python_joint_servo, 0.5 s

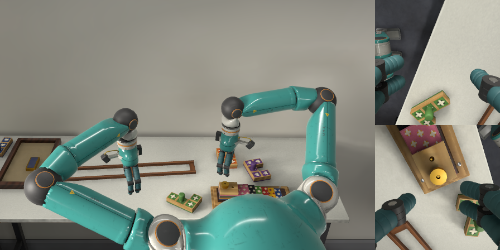R joints 149 66 -84 121 -59 88 127, 389 -87 150, 0 0 -100, -75 66 0, 46, tips 0 -32 146, 12 31 147, -12 31 147. L joints 151 91 -92 121 -61 95 62, 416 243 156, 0 0 -100, 100 1 0, 69, tips 0 43 145, 12 -42 147, -12 -42 146. Torso joints 293. Base. Camera -578 433 1063, 77 -30 -57, -35 -94 2
right.servo_j([2.605, 1.146, -1.459, 2.111, -1.034, 1.537, 2.221])
right.gripper.move(0.046)
right.move_thumb(0.000, -0.032, 0.146)
right.move_index(0.012, 0.031, 0.147)
right.move_middle(-0.012, 0.031, 0.147)
left.servo_j([2.643, 1.591, -1.607, 2.119, -1.072, 1.660, 1.084])
left.gripper.move(0.069)
left.move_thumb(0.000, 0.043, 0.145)
left.move_index(0.012, -0.042, 0.147)
left.move_middle(-0.012, -0.042, 0.146)
torso.move(0.293)
base.move(0.000, 0.000, 0.000)

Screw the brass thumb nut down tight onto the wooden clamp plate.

finish()
